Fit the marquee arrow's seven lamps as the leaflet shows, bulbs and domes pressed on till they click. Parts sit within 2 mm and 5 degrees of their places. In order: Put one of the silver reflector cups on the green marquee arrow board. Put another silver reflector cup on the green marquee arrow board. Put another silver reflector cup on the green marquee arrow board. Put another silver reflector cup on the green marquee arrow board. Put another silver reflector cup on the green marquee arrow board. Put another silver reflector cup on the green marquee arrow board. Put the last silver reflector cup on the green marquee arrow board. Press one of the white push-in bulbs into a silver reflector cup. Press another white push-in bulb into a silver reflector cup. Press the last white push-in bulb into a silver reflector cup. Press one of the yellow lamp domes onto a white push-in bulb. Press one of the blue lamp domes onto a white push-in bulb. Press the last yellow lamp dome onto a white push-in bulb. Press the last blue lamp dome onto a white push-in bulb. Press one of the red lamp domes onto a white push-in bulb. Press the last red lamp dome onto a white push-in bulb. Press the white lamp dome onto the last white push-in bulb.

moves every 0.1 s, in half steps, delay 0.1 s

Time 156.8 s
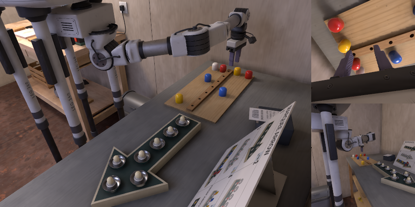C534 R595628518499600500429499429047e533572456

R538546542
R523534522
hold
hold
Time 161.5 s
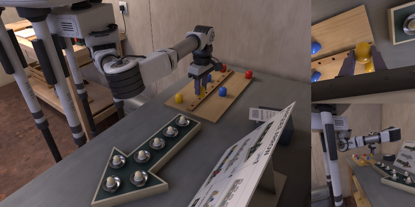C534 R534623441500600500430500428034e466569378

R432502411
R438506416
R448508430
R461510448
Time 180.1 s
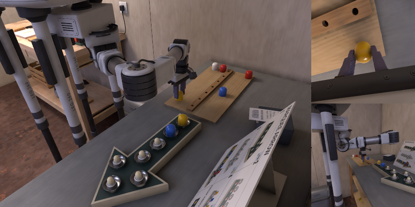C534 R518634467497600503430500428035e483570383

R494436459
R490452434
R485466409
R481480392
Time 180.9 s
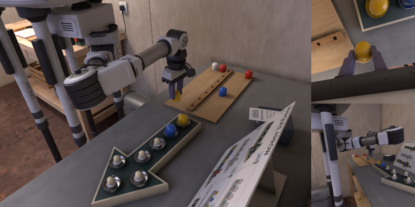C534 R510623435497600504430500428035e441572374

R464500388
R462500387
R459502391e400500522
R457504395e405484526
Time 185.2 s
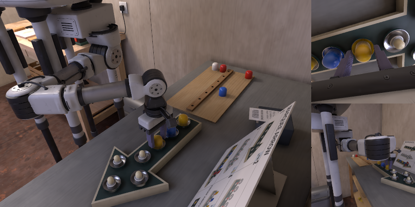C534 R492635390497600503430500428047e403581383

R508452511
R521456525
R540466546
R557474565
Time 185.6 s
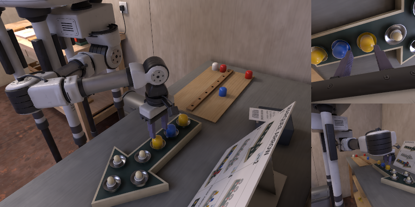C534 R496626395497600503430500428047e408575381

R569486581
R572494585498500500500
R574498586
R574500586500500498500
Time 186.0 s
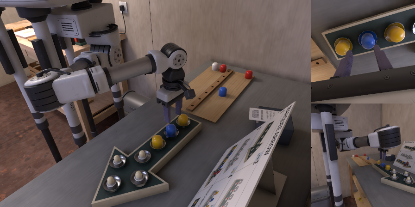C534 R511624411497600502430499428047e429571376

R574500586
R574500586500500498500
R574500586
R574500586498500498500
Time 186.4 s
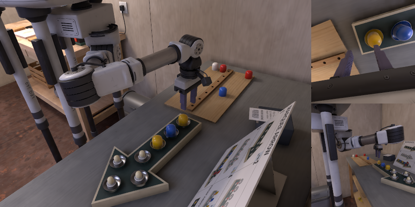C534 R526624428497600502430499428047e454568375

R574500586
R574498588
R574500586500500498500
R574500586
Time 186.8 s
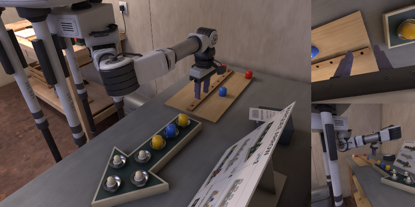C534 R542624445498600501430499428047e478565382

R574500586
R574500586500500498500
R572508585
R571520583
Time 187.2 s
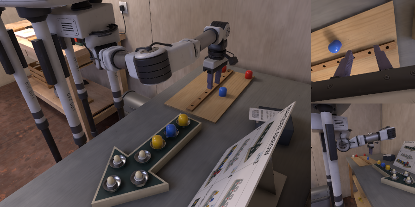C534 R557624462498600500430499428047e499565394

R562536572498500498500
R554546560
R538548542
R525542526
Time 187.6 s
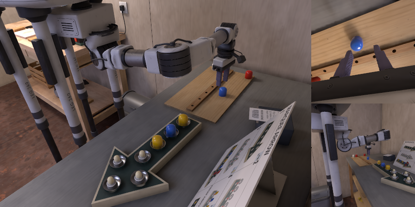C534 R569633476499600499430499428047e512569406

R510526512
hold
hold
hold
hold
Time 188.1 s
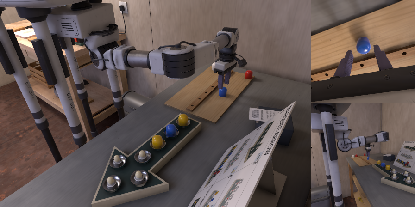C534 R570636476499600500430499428047e513571407

R500520498
R500540498
R500546498
R500536500
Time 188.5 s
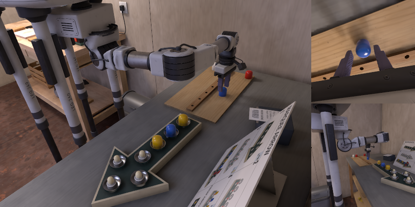C534 R570642476499600500430499428047e513574407

R500520500
hold
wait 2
R500500500500500498460
R500500500500500498460
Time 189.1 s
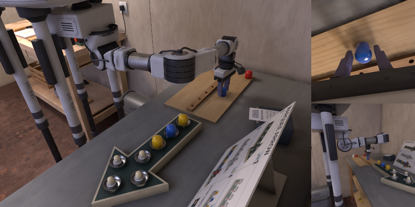C534 R570644476500600500430500428047e514575407

R500500500500500500460
hold
hold
R500500500500500500465
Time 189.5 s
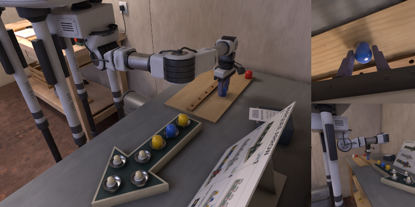C534 R570644476500600500430500428035e514575407

hold
hold
R500488500
R500468500
R498446498e495484495
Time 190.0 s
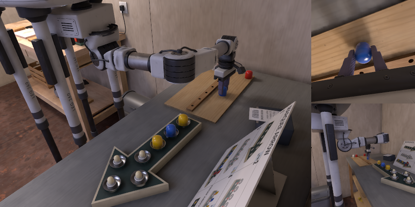C534 R570642476500600500430500428035e513573407

R497430495e493476495
R488428486e484466487
R476436472
R458452453
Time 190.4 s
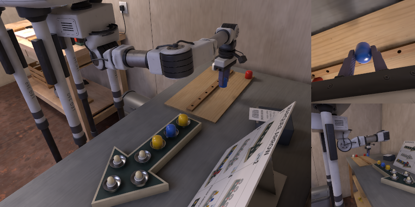C534 R568628473500600500430500428035e510568404

R443466435
R433478421
R429488417
R428498415
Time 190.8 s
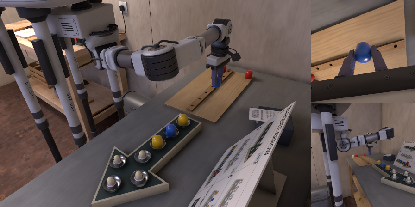C534 R555623459501600500430500428035e495565391

R426500414
R426502414
R426500414
R426500414
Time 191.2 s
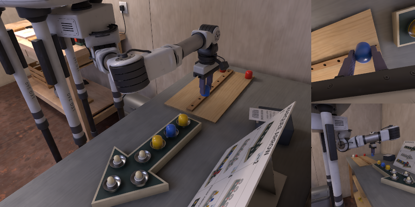C534 R539623442500600500430500428035e473566380

R426500414
R426502414
R426502414
R426500414
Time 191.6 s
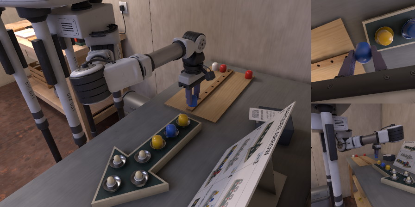C534 R523623425500600500430500428035e448568375

R428500415
R428500415
R428500415
R426500414
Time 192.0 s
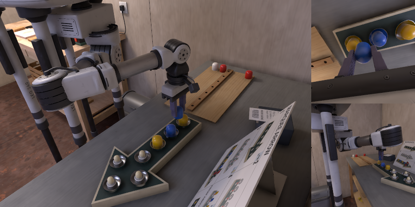C534 R508623408500600500430501428035e424572377

R426500414
R428502415
R428502415
R429502417
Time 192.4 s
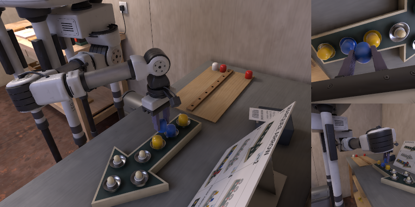C534 R493623391500600501430500428035e403575384

R435504422
R445508433
R457510449
R472508470
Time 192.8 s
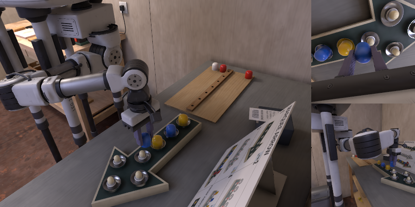C534 R481624378500600501430501428035e392578390

R488504486
hold
hold
hold
R502518502
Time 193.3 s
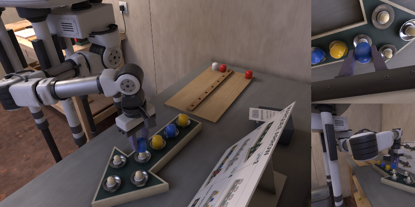C534 R479625376500600500430500428035e391578391

R502536502498500498500
R502544502
R500536500
R500528500
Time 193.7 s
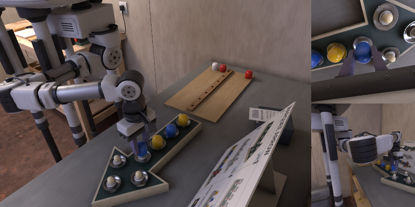C534 R479632376501600500430500428035e390582391

R500522500
R500518500
R500518502
R500518500
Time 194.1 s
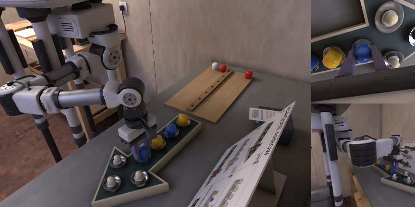C534 R479637376501600500430500428035e390584392

R500518500
R502522500
R502526500
hold
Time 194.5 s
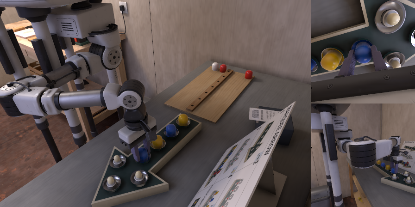C534 R479637376501600499430500429035e390585391

hold
R500512502
R500504502
R500496502
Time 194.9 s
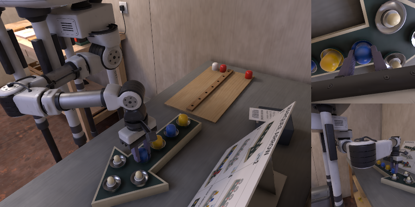C534 R479638376501600499430500429035e390585392

R500492502
hold
hold
R500490502502500500512
hold
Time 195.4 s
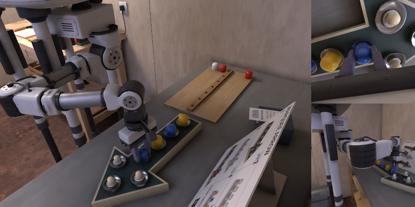C534 R479638376501600499430500429035e390585392

hold
R500494500
R500498498
R500480500
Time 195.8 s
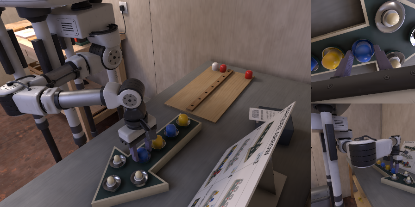C534 R479636376501600500430500429047e390584392

R502458502
R510450512
R525456526
R545466549
